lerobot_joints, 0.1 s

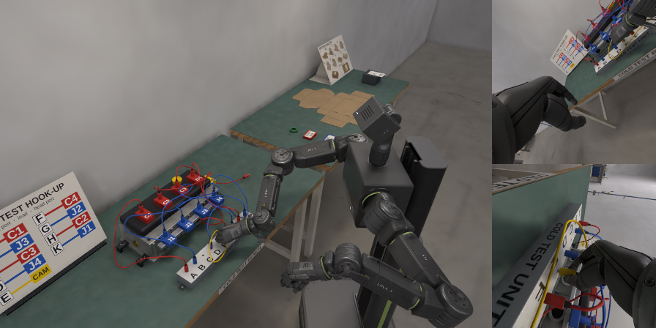R joints 81 -1 -104 77 16 -72 36, 621 86 70, 64 -51 -58, 66 75 7, 1, tips 13 30 104, 15 51 106, 6 37 53, -8 36 47, -18 35 43. L joints 112 115 -90 132 85 -59 -1, 380 427 234, 30 12 -95, -92 29 -25, 15, tips 13 -20 105, 13 -59 106, 6 -37 62, -8 -34 55, -18 -33 50. Torso joints 652. Base. Camera 491 1095 1137, 2 -82 -58, -100 -3 1
{"right_j1.pos": 81.1, "right_j2.pos": -1.4, "right_j3.pos": -104.5, "right_j4.pos": 76.7, "right_j5.pos": 15.6, "right_j6.pos": -72.2, "right_j7.pos": 36.2, "right_grip.pos": 1, "right_thumb_x.pos": 13.1, "right_thumb_y.pos": 30.5, "right_thumb_z.pos": 104.0, "right_index_x.pos": 14.8, "right_index_y.pos": 50.9, "right_index_z.pos": 105.8, "right_middle_x.pos": 5.8, "right_middle_y.pos": 37.4, "right_middle_z.pos": 52.8, "right_ring_x.pos": -8.4, "right_ring_y.pos": 36.3, "right_ring_z.pos": 47.1, "right_little_x.pos": -18.1, "right_little_y.pos": 34.7, "right_little_z.pos": 42.9, "left_j1.pos": 112.2, "left_j2.pos": 115.2, "left_j3.pos": -90.2, "left_j4.pos": 132.0, "left_j5.pos": 85.4, "left_j6.pos": -59.2, "left_j7.pos": -1.2, "left_grip.pos": 19, "left_thumb_x.pos": 12.5, "left_thumb_y.pos": -20.1, "left_thumb_z.pos": 104.7, "left_index_x.pos": 12.8, "left_index_y.pos": -58.8, "left_index_z.pos": 105.5, "left_middle_x.pos": 5.5, "left_middle_y.pos": -37.1, "left_middle_z.pos": 61.7, "left_ring_x.pos": -8.1, "left_ring_y.pos": -33.9, "left_ring_z.pos": 55.2, "left_little_x.pos": -18.3, "left_little_y.pos": -32.6, "left_little_z.pos": 50.1, "t1.pos": 652.4, "forward.pos": 0.0, "left.pos": 0.0, "turn_left.pos": 0.0}

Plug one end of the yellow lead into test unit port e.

{"right_j1.pos": 80.6, "right_j2.pos": -1.2, "right_j3.pos": -104.9, "right_j4.pos": 76.5, "right_j5.pos": 14.9, "right_j6.pos": -71.8, "right_j7.pos": 36.8, "right_grip.pos": 0, "right_thumb_x.pos": 18.1, "right_thumb_y.pos": 57.0, "right_thumb_z.pos": 91.5, "right_index_x.pos": 18.8, "right_index_y.pos": 21.4, "right_index_z.pos": 90.3, "right_middle_x.pos": 5.8, "right_middle_y.pos": 37.0, "right_middle_z.pos": 53.5, "right_ring_x.pos": -8.5, "right_ring_y.pos": 36.5, "right_ring_z.pos": 47.0, "right_little_x.pos": -17.7, "right_little_y.pos": 34.3, "right_little_z.pos": 43.2, "left_j1.pos": 112.2, "left_j2.pos": 115.1, "left_j3.pos": -90.2, "left_j4.pos": 131.9, "left_j5.pos": 85.3, "left_j6.pos": -59.3, "left_j7.pos": -1.2, "left_grip.pos": 18, "left_thumb_x.pos": 12.6, "left_thumb_y.pos": -20.2, "left_thumb_z.pos": 104.7, "left_index_x.pos": 12.8, "left_index_y.pos": -58.6, "left_index_z.pos": 105.5, "left_middle_x.pos": 5.5, "left_middle_y.pos": -37.2, "left_middle_z.pos": 61.0, "left_ring_x.pos": -8.1, "left_ring_y.pos": -33.9, "left_ring_z.pos": 55.4, "left_little_x.pos": -17.3, "left_little_y.pos": -32.3, "left_little_z.pos": 49.6, "t1.pos": 652.2, "forward.pos": 0.1, "left.pos": -0.1, "turn_left.pos": 0.0}
